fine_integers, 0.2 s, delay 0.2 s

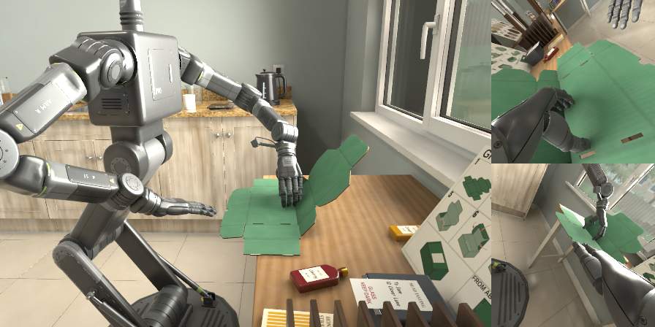R 155 -154 758, 15 18 -97, 63 74 24, 30, tips 56 104 75, 27 144 97, 4 153 102, -17 145 98, -39 123 85. L 416 82 777, 0 0 -100, -23 97 0, 75, tips 19 -1 125, 22 -91 125, 6 -90 124, -12 -93 122, -28 -94 107. Base. Camera 524 -955 1216, -21 93 -29, 98 21 -3
15462,-15390,75797,10597,28491,3413,3001,5586,10357,7496,2685,14369,9691,437,15346,10207,-1743,14459,9791,-3943,12312,8500,41599,8225,77658,-3570,31172,-22,7491,1930,-52,12478,2170,-9096,12514,566,-8992,12446,-1235,-9299,12161,-2767,-9422,10738,0,0,0

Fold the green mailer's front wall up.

16579,-13569,69225,9705,28812,3628,2942,5562,10379,7433,2688,14305,9759,425,15312,10248,-1740,14472,9777,-3949,12244,8556,41729,8650,76663,-3637,31169,151,7371,1550,-254,12497,2129,-9065,12563,430,-9099,12553,-1240,-9242,12168,-2806,-9367,10779,-2,-19,0
